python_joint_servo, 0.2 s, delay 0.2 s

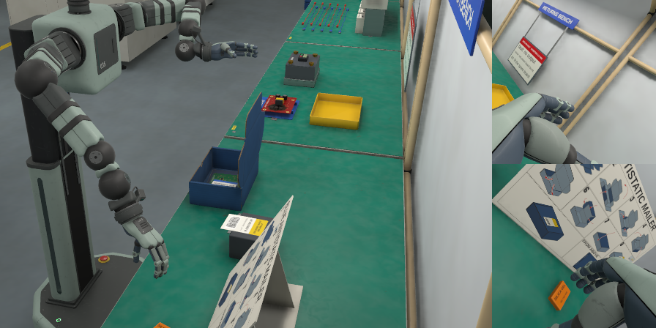R joints 120 66 12 78 14 6 -56, 487 -588 126, -4 -12 -99, 94 -33 0, 66, tips 12 0 105, 18 79 105, 3 78 105, -11 79 102. L joints 97 54 78 138 48 93 55, 523 179 406, 88 -48 -1, -48 -88 -1, 81, tips 13 11 103, 18 -89 104, 3 -89 105, -10 -90 102. Torso joints 837. Base. Camera 924 -1539 940, -19 86 -47, 97 23 2
right.servo_j([2.088, 1.146, 0.207, 1.355, 0.249, 0.098, -0.984])
right.gripper.move(0.066)
right.move_thumb(0.012, 0.000, 0.105)
right.move_index(0.018, 0.079, 0.105)
right.move_middle(0.003, 0.078, 0.105)
right.move_ring(-0.011, 0.079, 0.102)
left.servo_j([1.686, 0.945, 1.356, 2.412, 0.839, 1.628, 0.960])
left.gripper.move(0.081)
left.move_thumb(0.013, 0.011, 0.103)
left.move_index(0.018, -0.089, 0.104)
left.move_middle(0.003, -0.089, 0.105)
left.move_ring(-0.010, -0.090, 0.102)
torso.move(0.837)
base.move(0.000, 0.000, 0.000)

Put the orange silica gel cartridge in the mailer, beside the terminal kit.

right.servo_j([2.062, 1.137, 0.217, 1.332, 0.239, 0.084, -0.976])
left.servo_j([1.681, 0.933, 1.360, 2.400, 0.832, 1.626, 0.950])
left.move_thumb(0.013, 0.011, 0.102)
left.move_ring(-0.011, -0.090, 0.102)
base.move(0.038, -0.043, -0.006)
